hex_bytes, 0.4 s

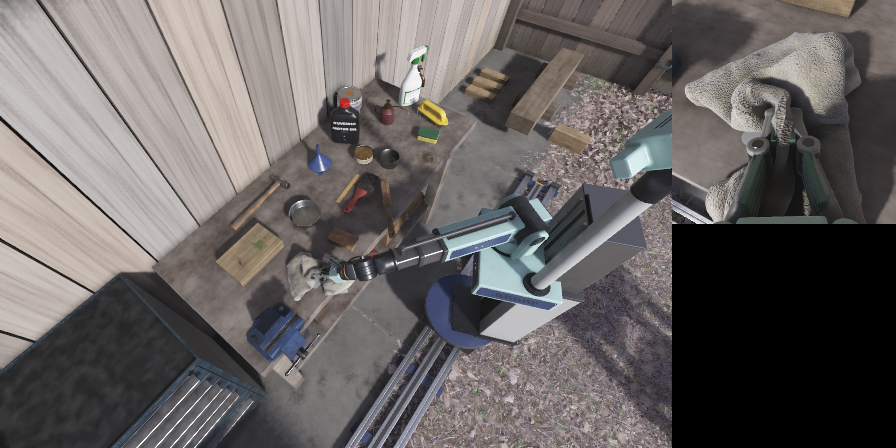R -119 1197 540, -78 60 21, 26 0 97, 6. Base. Camera 2174, -3 84 54, 100 4 0

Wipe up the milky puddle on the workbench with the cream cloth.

7FC80680D800800800EEE800800800
